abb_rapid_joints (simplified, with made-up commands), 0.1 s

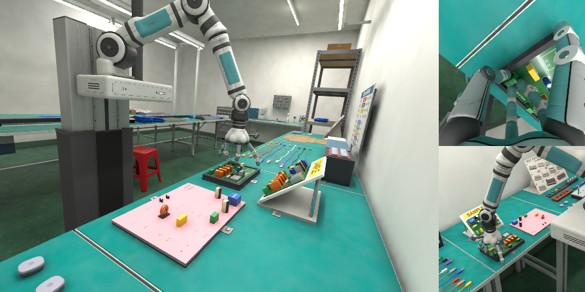R joints -30 52 102 -2 26 122, 509 253 26, 1 -2 -100, 0 -100 2, 17, tips 0 -17 146, 98 -32 140, 10 13 146, -10 13 147, -98 -31 141. Torso joints 781. Base. Camera 850 -523 275, -47 86 -22, 86 50 9
MoveAbsJ [-29.8,51.9,102.2,-2.2,26.0,121.9], v10, fine, tool0;
g_MoveTo 17.1;
Set_thumb [0.0,-16.8,146.0];
Set_index [97.5,-32.0,140.3];
Set_middle [9.6,13.3,146.3];
Set_ring [-10.0,13.0,146.6];
Set_little [-97.5,-31.5,140.7];
Set_torso [780.5];
Set_base [0.0,0.0,0.0];

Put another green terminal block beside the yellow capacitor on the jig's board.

g_MoveTo 20.2;
Set_thumb [0.0,-18.9,146.1];
Set_index [97.2,-32.0,140.5];
Set_middle [10.4,14.1,146.4];
Set_ring [-11.2,13.8,146.6];
Set_little [-97.6,-31.5,140.6];
